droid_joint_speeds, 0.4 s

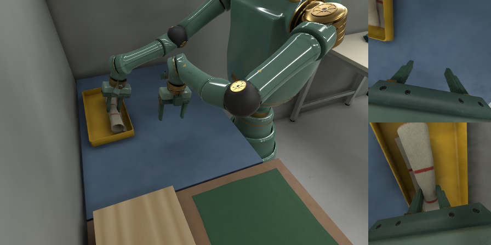R joints 58 3 -40 45 50 -84 -42, 657 -131 39, 33 3 -94, 94 2 33, 31. L joints 74 21 -92 100 89 -100 23, 446 49 82, 18 1 -98, -98 -1 -18, 80. Torso joints 360. Base. Camera 638 726 683, -25 -70 -67, -94 34 -1

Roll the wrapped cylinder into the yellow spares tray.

[0.10, -0.09, -0.02, -0.33, -0.04, 0.23, -0.16, 0.80, 0.00, 0.00, 0.00, 0.00, 0.00, 0.00, 0.00, 0.28, 0.000, 0.000, 0.000, 0.000]
